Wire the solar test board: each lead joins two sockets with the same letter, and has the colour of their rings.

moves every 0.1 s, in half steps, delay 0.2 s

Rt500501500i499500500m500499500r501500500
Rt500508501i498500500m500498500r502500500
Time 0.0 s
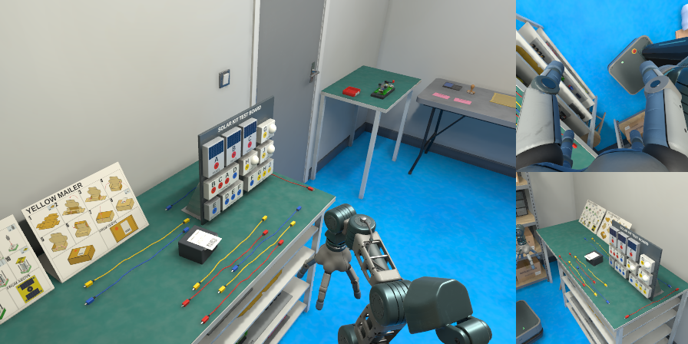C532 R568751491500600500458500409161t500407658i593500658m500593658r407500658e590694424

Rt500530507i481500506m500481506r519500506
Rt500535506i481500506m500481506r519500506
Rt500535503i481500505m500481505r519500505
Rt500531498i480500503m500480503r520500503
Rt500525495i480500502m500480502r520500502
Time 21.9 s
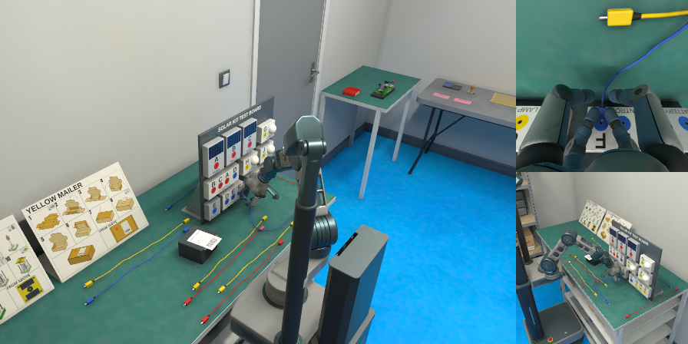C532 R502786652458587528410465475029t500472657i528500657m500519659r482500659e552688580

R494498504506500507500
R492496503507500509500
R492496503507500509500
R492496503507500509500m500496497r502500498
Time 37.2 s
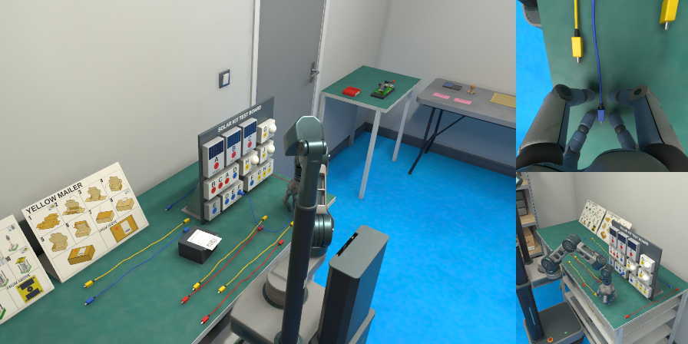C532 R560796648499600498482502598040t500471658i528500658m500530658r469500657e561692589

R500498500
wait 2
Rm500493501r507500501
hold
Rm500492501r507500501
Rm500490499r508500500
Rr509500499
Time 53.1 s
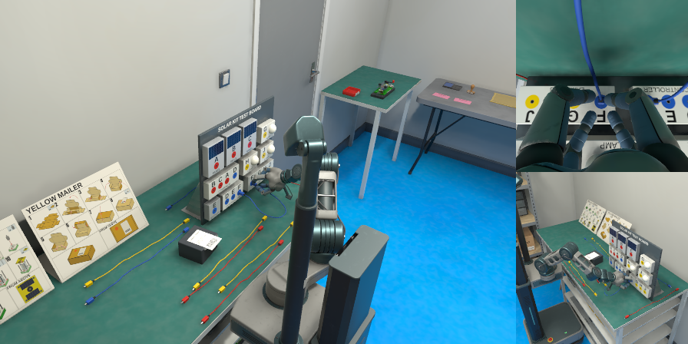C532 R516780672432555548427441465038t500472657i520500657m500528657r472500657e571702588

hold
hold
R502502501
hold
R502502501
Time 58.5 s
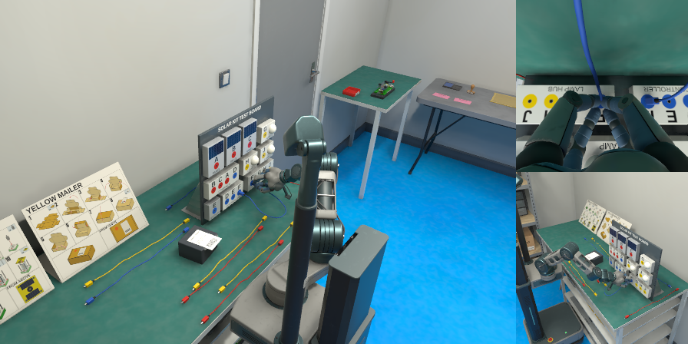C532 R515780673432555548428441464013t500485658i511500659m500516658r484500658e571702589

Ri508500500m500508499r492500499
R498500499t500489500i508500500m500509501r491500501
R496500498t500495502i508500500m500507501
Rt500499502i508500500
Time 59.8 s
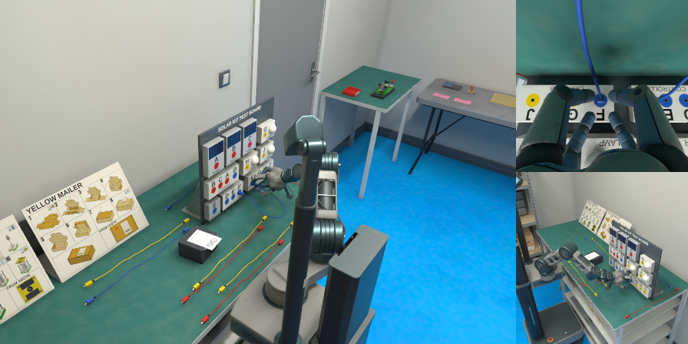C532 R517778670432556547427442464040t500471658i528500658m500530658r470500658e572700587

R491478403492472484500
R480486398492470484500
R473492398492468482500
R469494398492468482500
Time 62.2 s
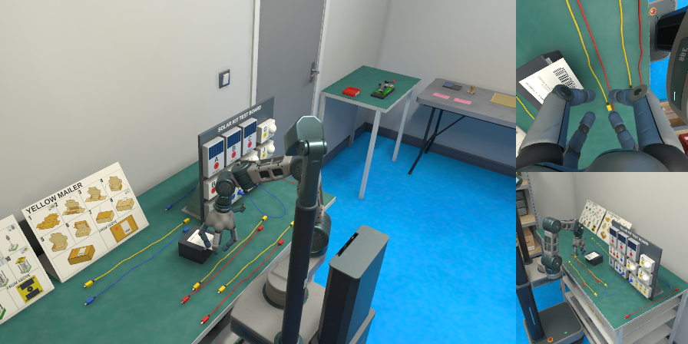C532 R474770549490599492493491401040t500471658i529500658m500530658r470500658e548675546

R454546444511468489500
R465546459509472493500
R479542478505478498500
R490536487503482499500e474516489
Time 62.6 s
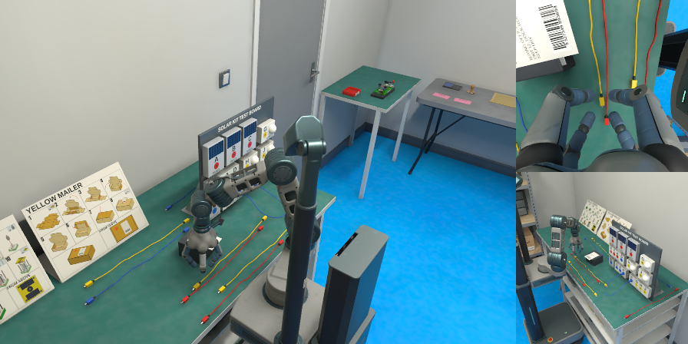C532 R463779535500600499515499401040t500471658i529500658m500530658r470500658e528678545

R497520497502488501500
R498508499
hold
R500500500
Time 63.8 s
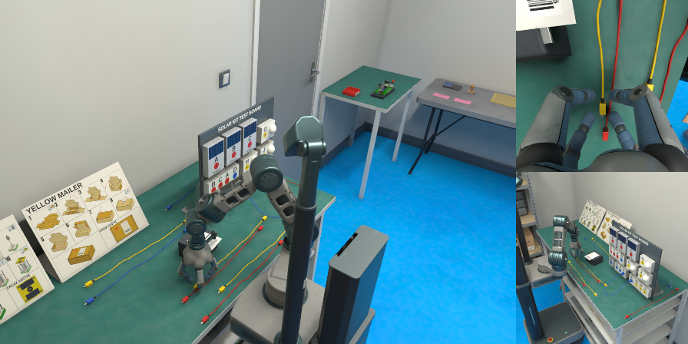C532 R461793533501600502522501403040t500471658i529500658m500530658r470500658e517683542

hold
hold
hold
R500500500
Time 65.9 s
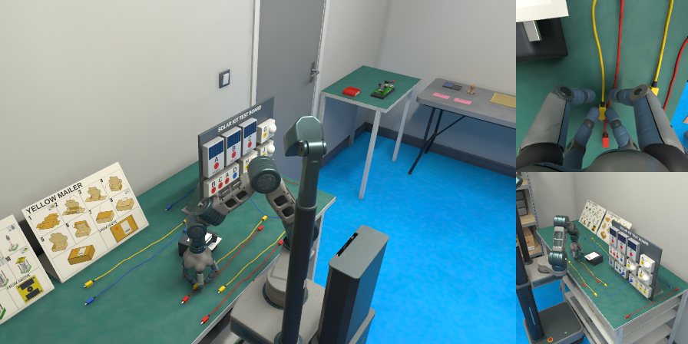C532 R461796533501600502522501403029t500471658i529500658m500519659r482500659e515684542

R502484501498500499500
R504466500497500501500
R511446500497502503500
R520430500497506503500
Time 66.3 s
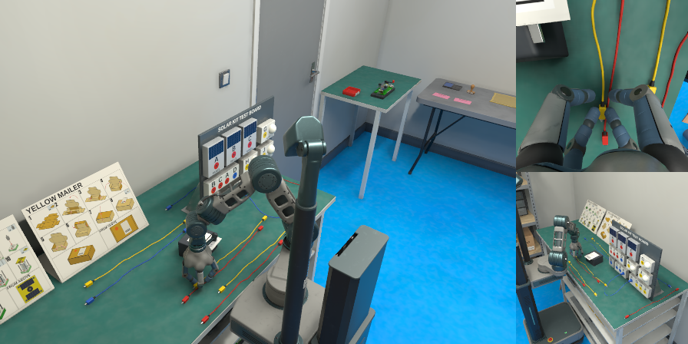C532 R461794533501600501522501403029t500471658i529500658m500519659r482500659e515684542

R527420503497514501500
R533422505497520501500
R524448504497516501500
R511476500
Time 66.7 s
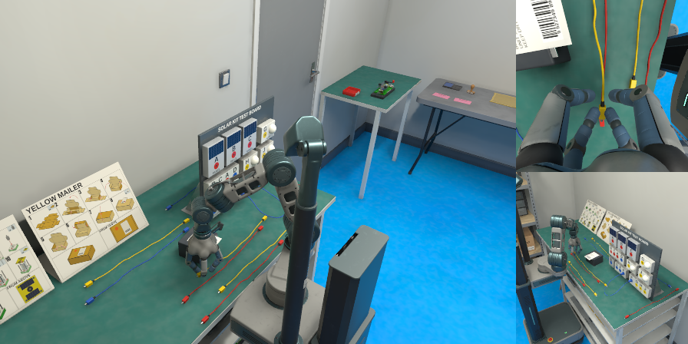C532 R465779533499600499516499401029t500471658i529500658m500519659r482500659e526678544

hold
hold
hold
R505488504500506500500
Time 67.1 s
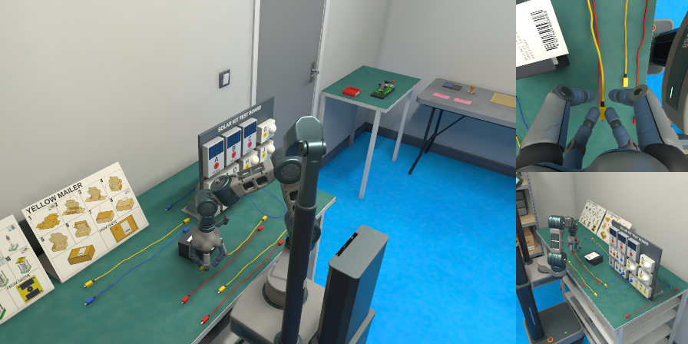C532 R468774533498600498511498401029t500471658i529500658m500519659r482500659e533676545

R510476506497512501500
R517462511494520504500
R520450515493526506500
R524440516492530508500
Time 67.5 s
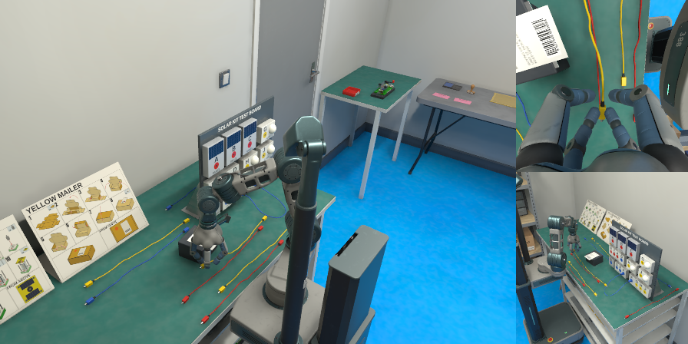C532 R469770534497600497505497400029t500471658i529500658m500519659r482500659e535676545

R525432519492532510500
R525428523491532511500
R523426527490532513500
R520424530491532516500
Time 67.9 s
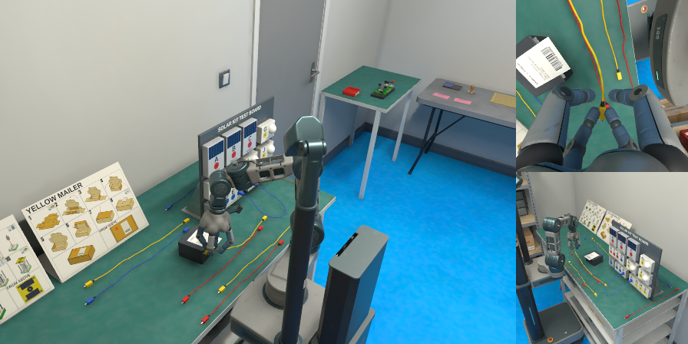C532 R474757538489599493483491402029t500471658i529500658m500519659r482500659e548674546

R518422534490530518500
R515420537492528520500
R515420541492528520500
R515420543493528523500
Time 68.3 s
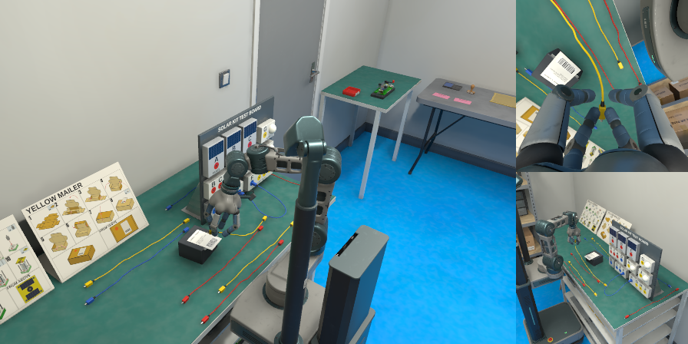C532 R478741545475596490463481409029t500471658i529500658m500519659r482500659e563674543

R513420547494526524500
R511418550494524524500
R510418554495524526500
R510420558495524526500
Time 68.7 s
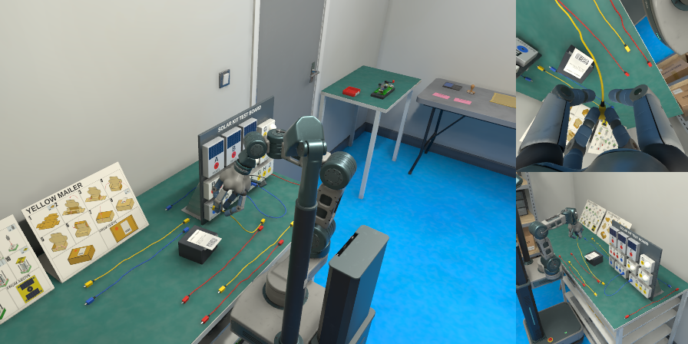C532 R480723554457590493450470419029t500471658i529500658m500519659r482500659e572675536

R511420561497524527500
R509422567499524528500
R510422569501522529500
R510424574502522527500
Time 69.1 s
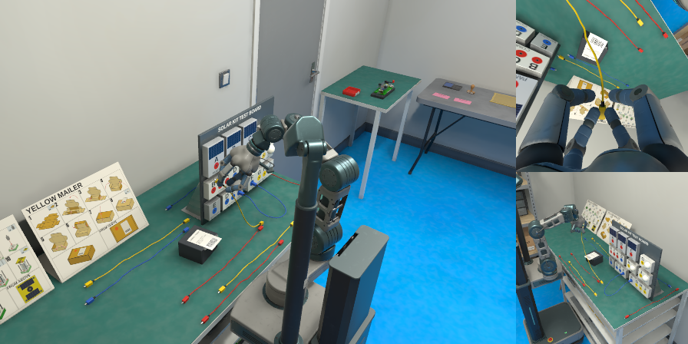C532 R482706567440580500443457429029t500471658i529500658m500519659r482500659e572674532

R511428578502524527500
R510434580504526528500
R512438581506528526500
R515444584508528523500
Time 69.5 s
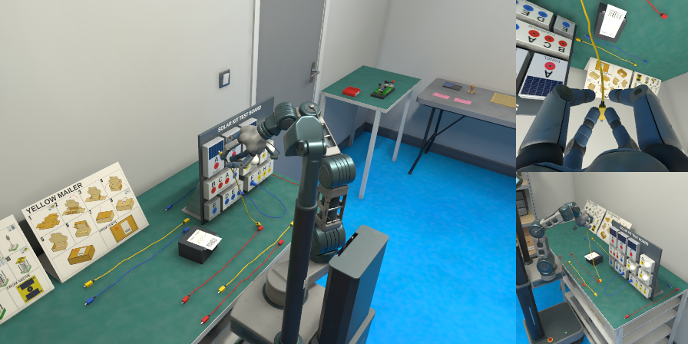C532 R484690583426566513442447439029t500471658i529500658m500519659r482500659e570674534

R516450585507530520500
R524460584506532516500e511498489
R530470578506534511500
R546488565503536503500
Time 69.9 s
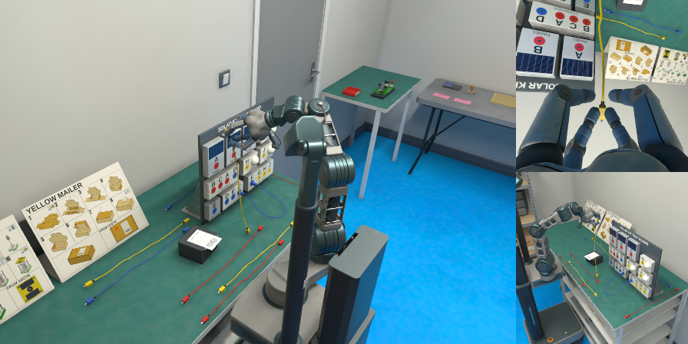C532 R488678601422553531439440449029t500471658i529500658m500519659r482500659e570674534

R559510555498536495500
R572526541492534488500
R580540527487532484500
R582550521485530483500
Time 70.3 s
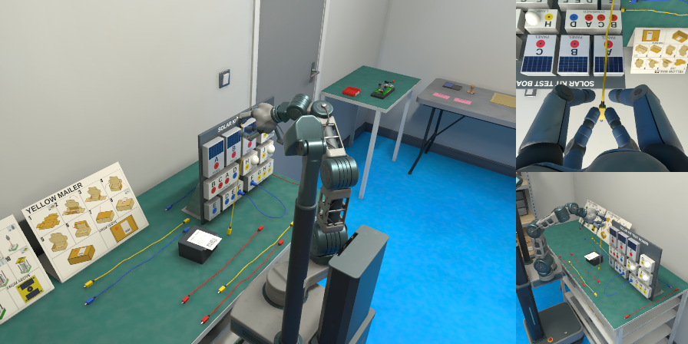C532 R498677615431553550428440465029t500471658i529500658m500519659r482500659e572673531

R583558520485530483500
R582562521486528486500
R581564523488528488500
R579566529489526491500
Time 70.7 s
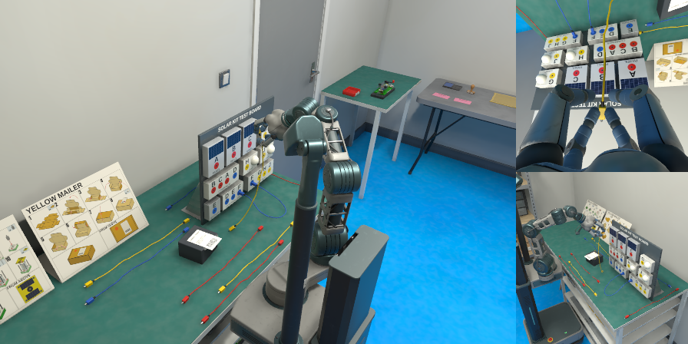C532 R516689620450565557417446488029t500471658i529500658m500519659r482500659e573674525

R573568533490524494500
R568570539492522494500e504500502
R566574545492520494500
R560576549490516494500
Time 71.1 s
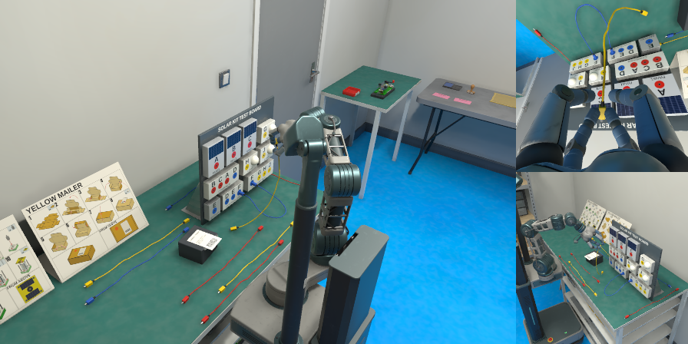C532 R533703626464572559413450507029t500471658i529500658m500519659r482500659e573674522

R550576556490510494500
R542578561488504493500
R536578565484498491500
R526580567482492490500
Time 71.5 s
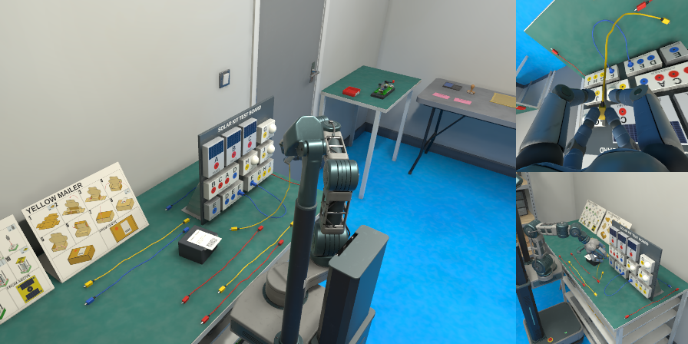C532 R545719637472578556413455519029t500471658i529500658m500519659r482500659e572674528

R519582569485488489500
R513584568487486490500
R508584568489484491500
R504586567492482494500
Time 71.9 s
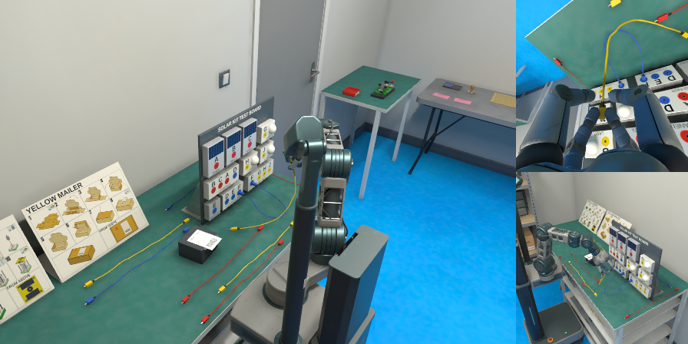C532 R551737651474586544409464518029t500471658i529500658m500519659r482500659e572675549

R501586565495480496500
R498588562499478497500
R494590560500478500500
R488590560504478502500e507562577
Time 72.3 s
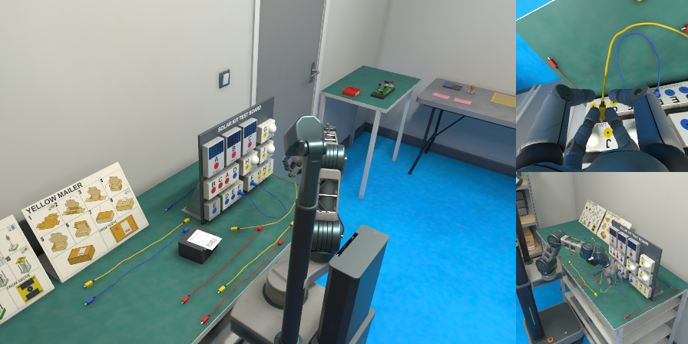C532 R552755665473590535405468507029t500471658i529500658m500519659r482500659e571683570

R481586561507478503500e506568574
R471582564507478505500
R458574565506478507500
R447558560507480505500
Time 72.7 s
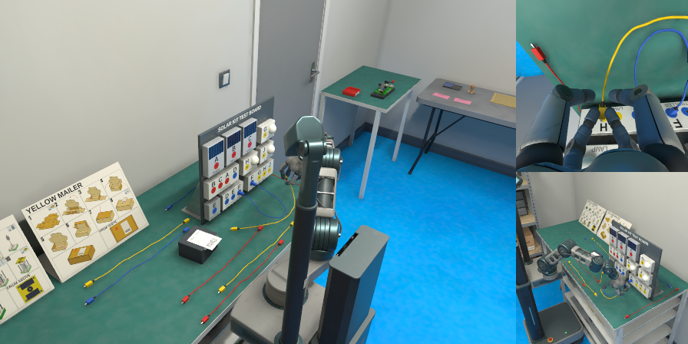C532 R549774677466589531406467491029t500471658i529500658m500519659r482500659e573696587

R443538554505482504500
R451518540504488502500
R464510528502492501500
R481500514
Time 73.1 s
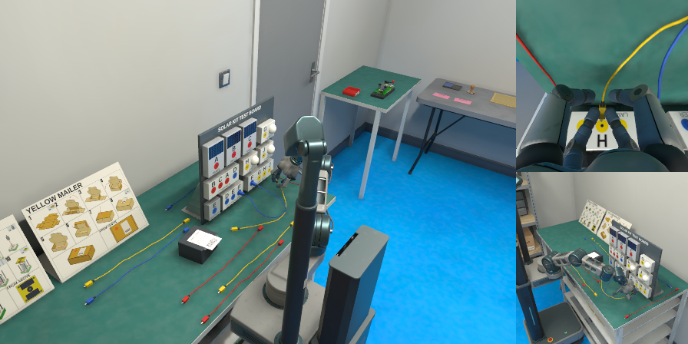C532 R538785689459587528410464477029t500471658i529500658m500519659r482500659e569712603

hold
hold
hold
hold
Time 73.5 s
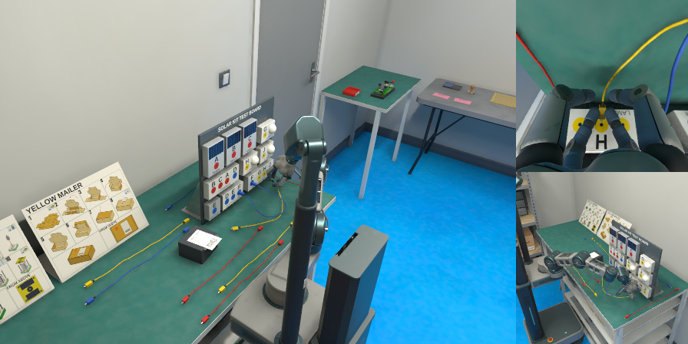C532 R534786692458586528410464474029t500471658i529500658m500519659r482500659e565717607

hold
R497500501
R497500503
hold
hold
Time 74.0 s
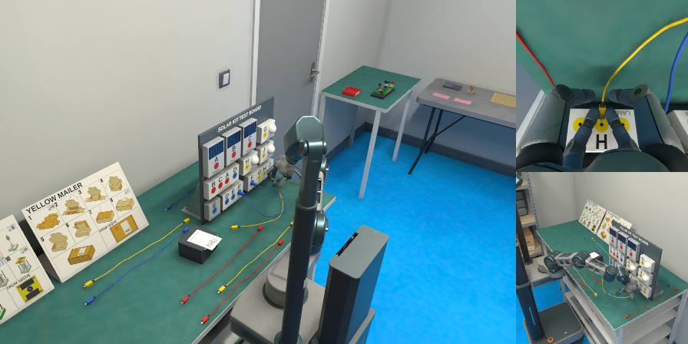C532 R534786692458586528410464474029t500471658i529500658m500519659r482500659e565717607

hold
hold
R491498505
R483496510500498500500
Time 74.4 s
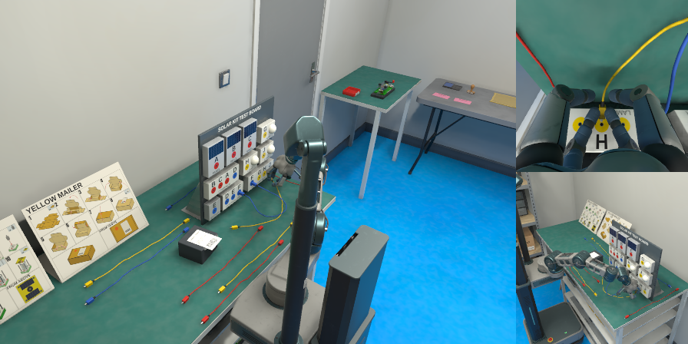C532 R534786692458586528410464474029t500471658i529500658m500519659r482500659e565717607

R480498511
R485498509
R493498506502500501500
R496496505503500503500
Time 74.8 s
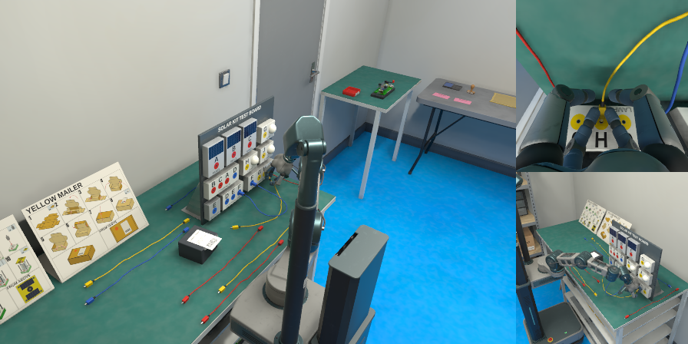C532 R531786694458586527410464474029t500471658i529500658m500519659r482500659e563719609

R494496504505500509500
R494498504507500509500
R494496504507500509500
R492496503507500509500m500495497r503500497
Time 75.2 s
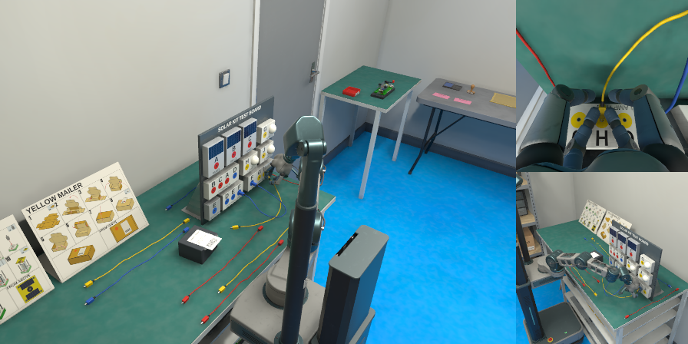C532 R530785695455584529412462473029t500471658i529500658m500519659r482500659e563720609

Rm500493496r504500497
Rm500492495r505500496
R492496503m500490494r508500495
Rm500488494r512500495
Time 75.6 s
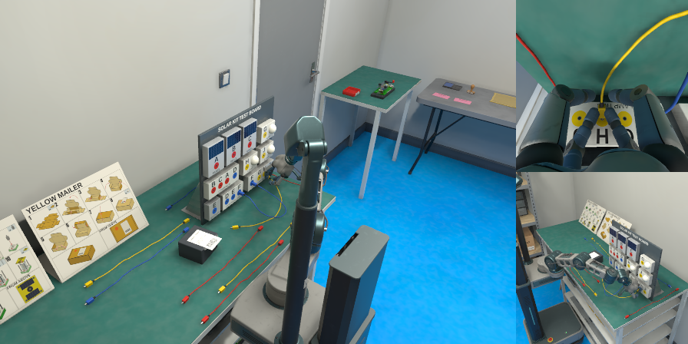C532 R530785695451581532413459472028t500471658i529500658m500518658r481500659e566719608

Rm500486494r515500494
hold
R493498501502500501500
R490496502503500503500
